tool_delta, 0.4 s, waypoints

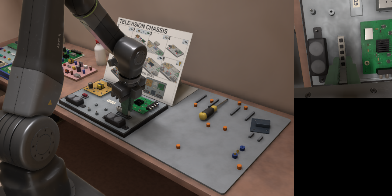R -109 595 957, -16 97 16, 68 -1 73, 10. Base. Camera 1355, -4 50 86, 100 7 0

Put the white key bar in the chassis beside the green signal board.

R499501505500500500497 B500500500
